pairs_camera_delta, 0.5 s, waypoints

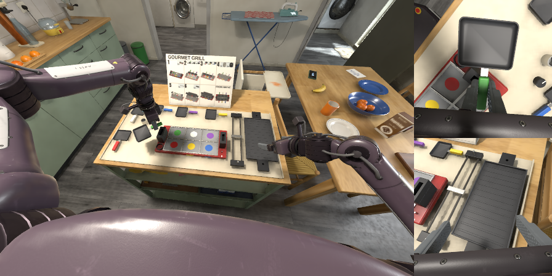R 289 18 607, -19 -6 98, 95 -25 17, 110. L -256 -59 676, -5 60 80, -52 -70 49, 15. Base. Head 7 55. Camera 654, 0 -57 -82

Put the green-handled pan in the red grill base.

R: position x=-1 y=+0 z=+1 | L: position x=-1 y=-1 z=+1 rotation rx=+0.0 ry=+0.0 rz=+0.1 grip=-15 | base forward=+65 left=+107 turn_left=-14.6
